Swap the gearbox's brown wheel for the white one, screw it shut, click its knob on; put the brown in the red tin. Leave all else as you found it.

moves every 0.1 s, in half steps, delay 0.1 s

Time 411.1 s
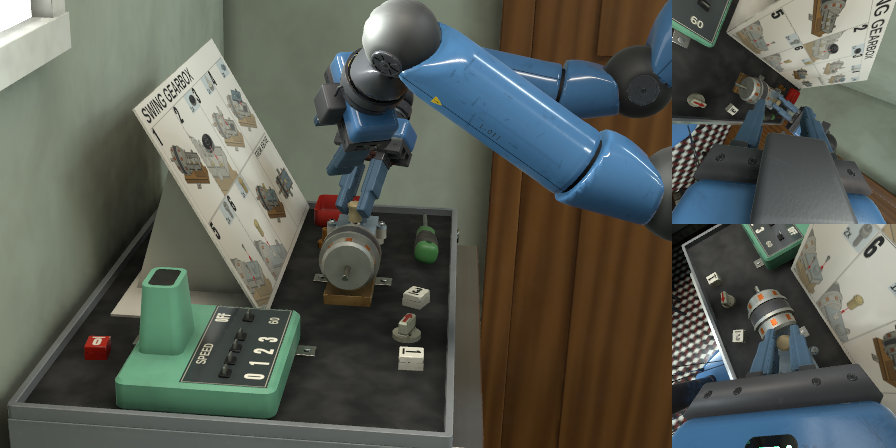C521 R512630596471575441410500544020e609591621 L505596559472567569475426562052e593594512

R502496501
R500498500500500500523
R500500500
hold
hold
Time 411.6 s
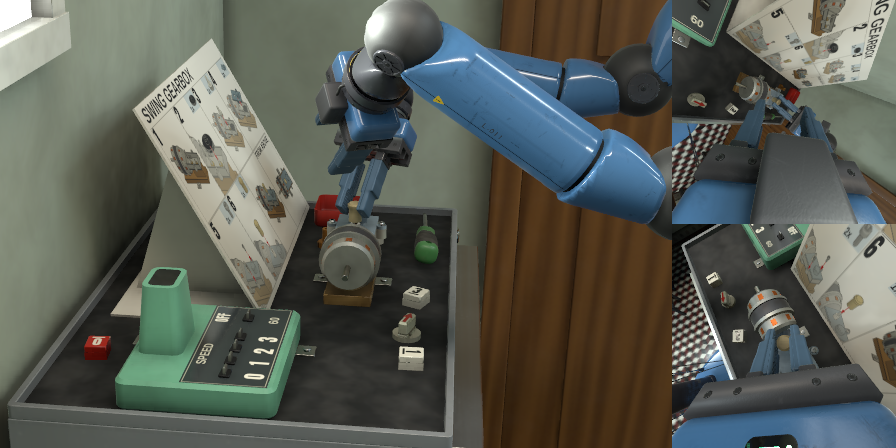C521 R512630596471575441410500544020e608590621 L506596558472567569476426562052e593593512

hold
hold
hold
hold
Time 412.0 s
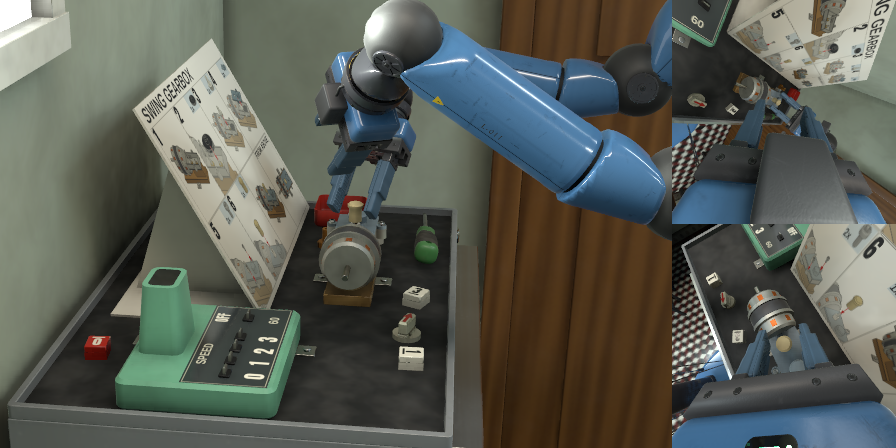C521 R512630596471575441410500544043e608590621 L506596558472567569475426562052e593593512

hold
R503496504
R505490507
R507482513
R510476521
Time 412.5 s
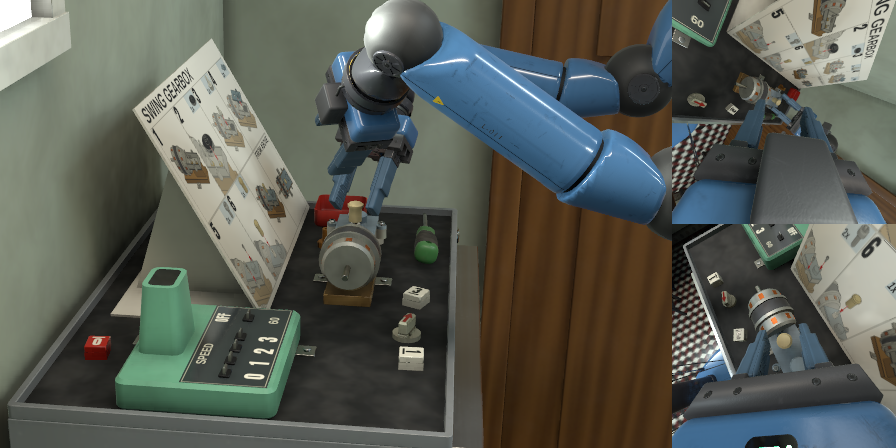C521 R513629597471575441410500544043e609591621 L506596558472567569475426562052e593593512

R509478531500504500500
R510486543500506500496
R507498557499510502500
R505512570497516501492
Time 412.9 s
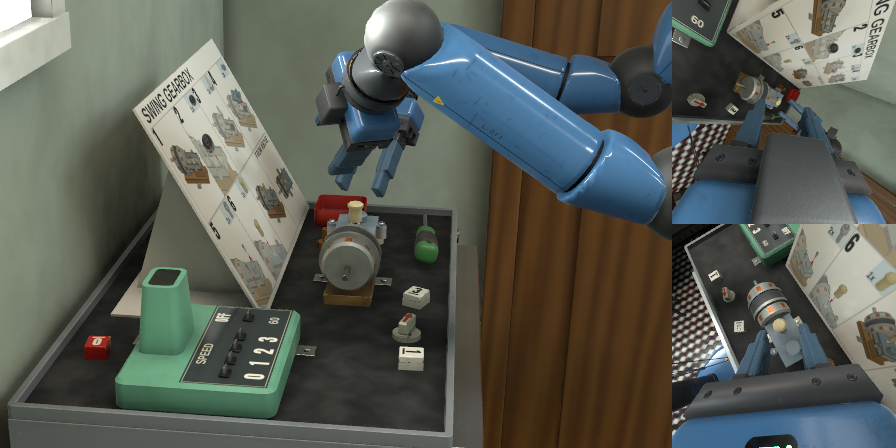C521 R514625603469575442411500546043e610591624 L506596558472567569475426562052e593593512

R503524582496522503500
R501532590496524503494
R501534590496522503500
R500532583496522503500
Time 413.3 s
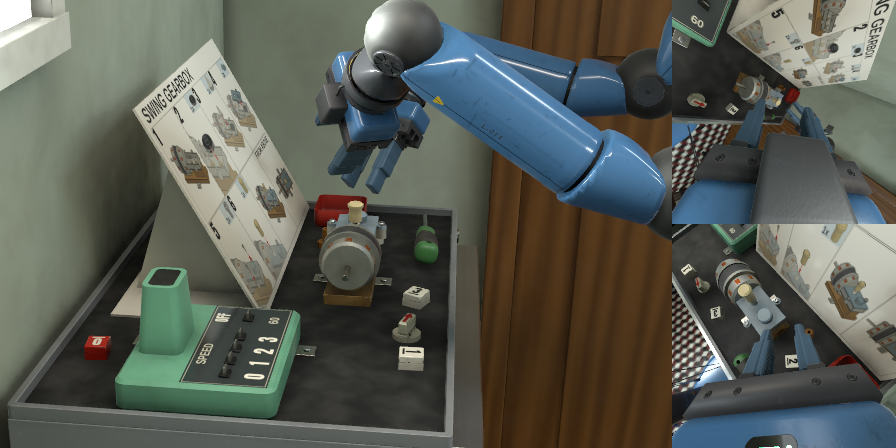C521 R515631624458573446421500561031e615593629 L506596558472567569475426562052e593593512

R500524563496518503500
R499514538499510502500
R501506516500504500500
R500500504
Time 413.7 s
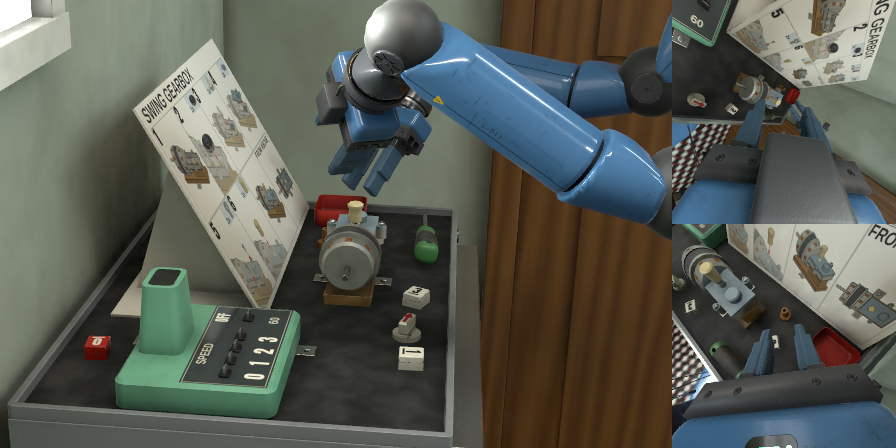C521 R515635635452571449427500569031e617594634 L506596558472567569475426562052e593593512

hold
hold
hold
R497504496
R492508489
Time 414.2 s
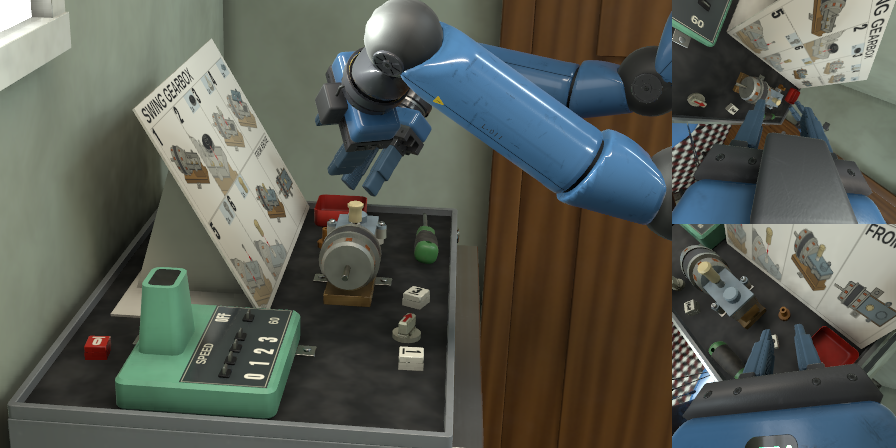C521 R515635636452571449428500569031e617594634 L506596558472567569475426562052e593593512

R481514479
R473522473
R469526468
R468528466
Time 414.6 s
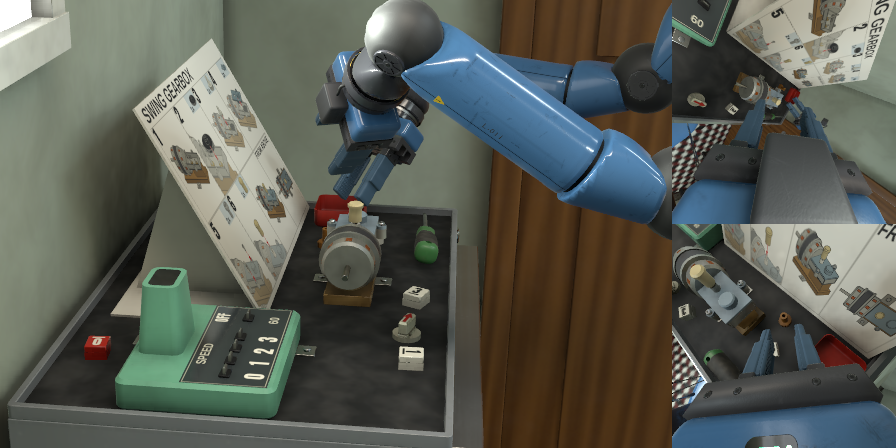C521 R512638633452571449428500569031e614592633 L506596558472567569476426562052e593593512

R471526469
R477524475
R485520481
R489516486
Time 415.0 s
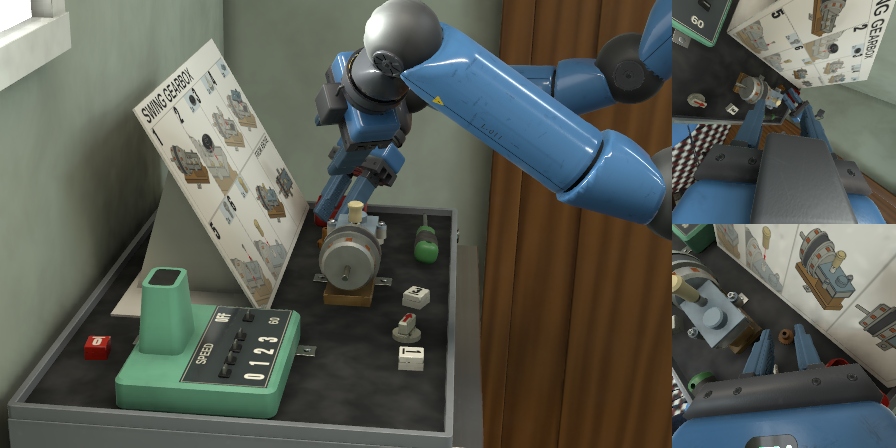C521 R504645625452571449428500569031e608588632 L506596558472567569475426562052e593593512

R493510492
R496504495
R497502496
hold
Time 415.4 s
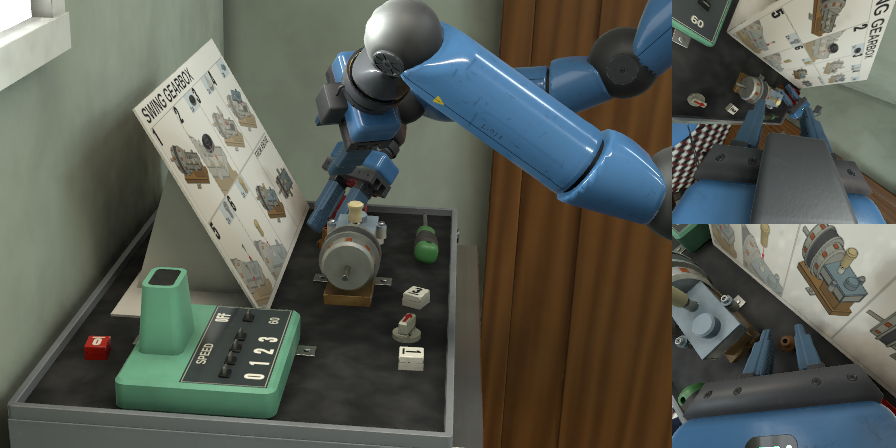C521 R503648623452571449428500569031e606586631 L506596558472567569475426562052e593593512

hold
R502498501500500500469
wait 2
R500500500
hold
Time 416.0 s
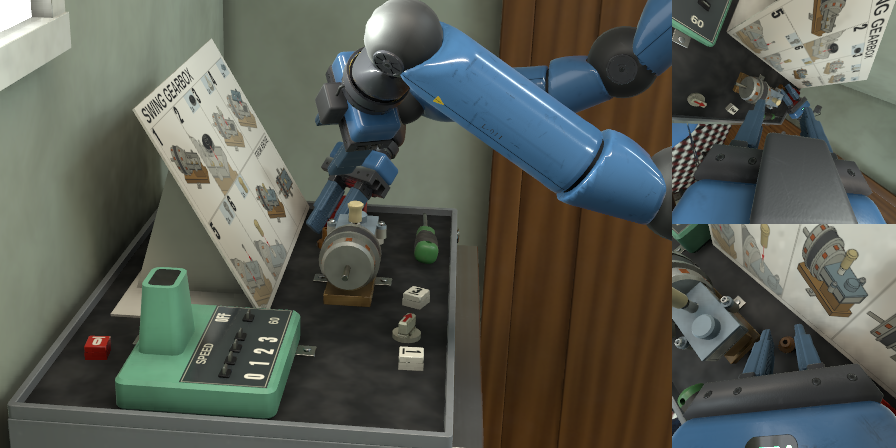C521 R502648623452571449428500569031e605586631 L506596558472567569475426562052e593593512

hold
hold
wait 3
R500494500
R500488500
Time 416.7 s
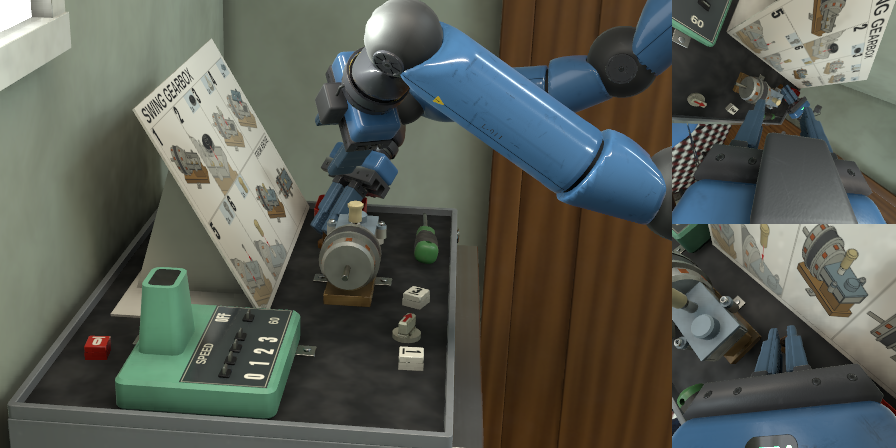C521 R502648623452571449428500569012e605586631 L506596558472567569475426562052e593593512

R502480501
R504472502
R505468512500502500500
R510468525500504500500
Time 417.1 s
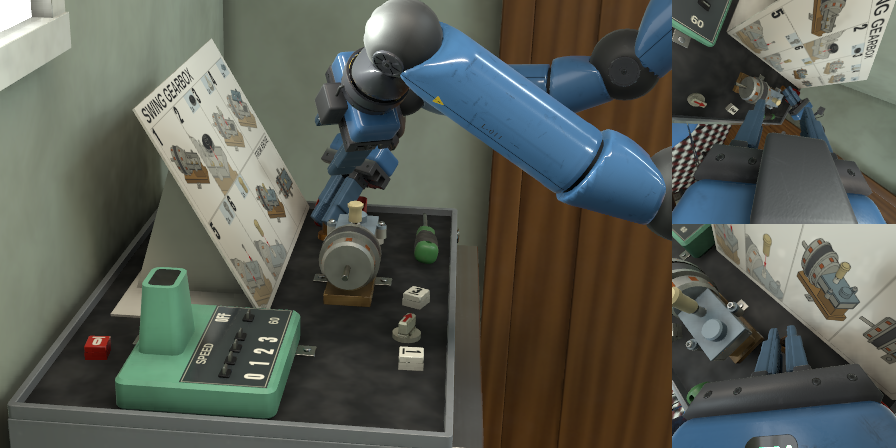C521 R503644623452571449428500569012e607587631 L506596558472567569475426562052e593593512

R519470546500506500500
R527474565500510500500
R533476580500512500500
R538478589500512500500
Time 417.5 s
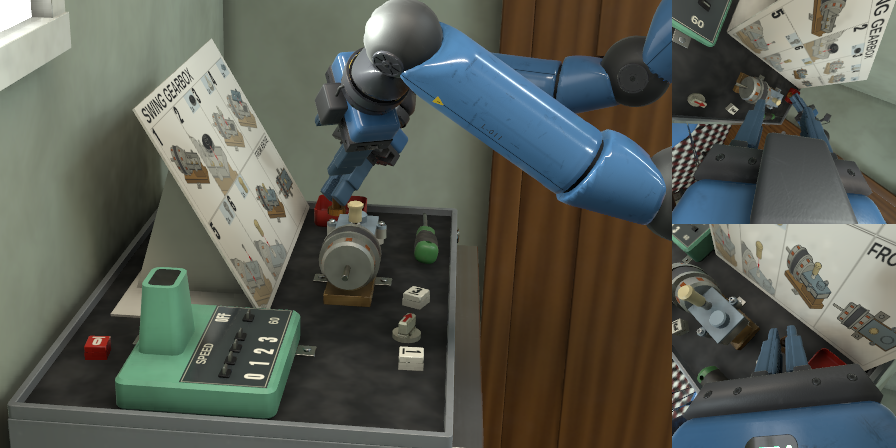C521 R506637633449571452432500573012e611590633 L506596558472567569475426562052e593593512

R537478591500514500500
R533480582500512500500
R526486560500508500500
R515492537500506500500
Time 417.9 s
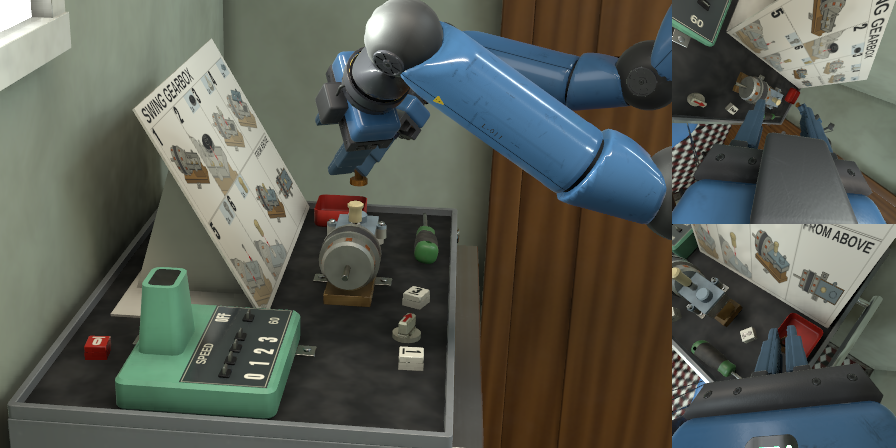C521 R515632652444571457439500579012e617592639 L506596558472567569476426562052e593593512

R507496517
hold
hold
R495504497
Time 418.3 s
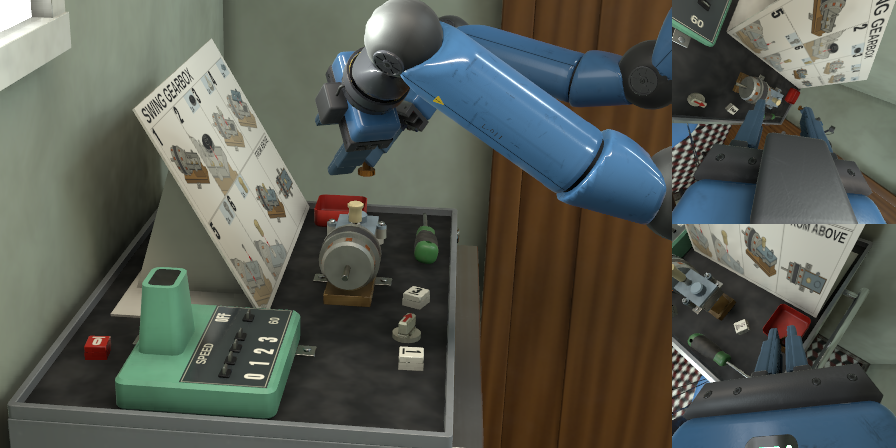C521 R517631658443571459441500581012e619593641 L506596558472567569475426562052e593593512

R489510495
R481520488
R472530484
R471536483500502500500
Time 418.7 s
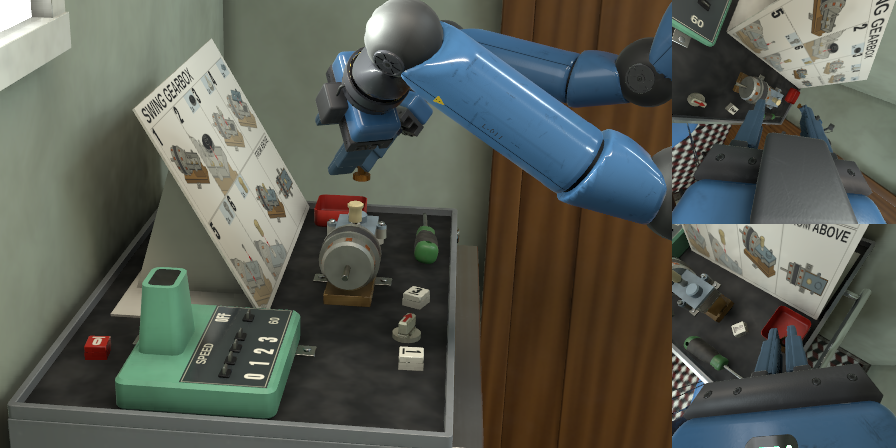C521 R514634656443571458441500581012e617592641 L506596558472567569476426562052e593593512

R472536484
R480532487
R488526494
R496524495
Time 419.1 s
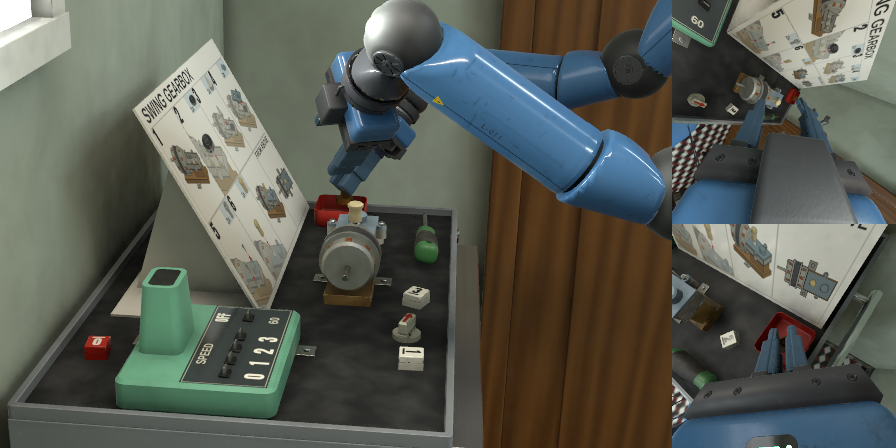C521 R508642653443571459442500581012e612588640 L506596558472567569475426562052e593593512

R501520498
R500514500
R500508500
hold
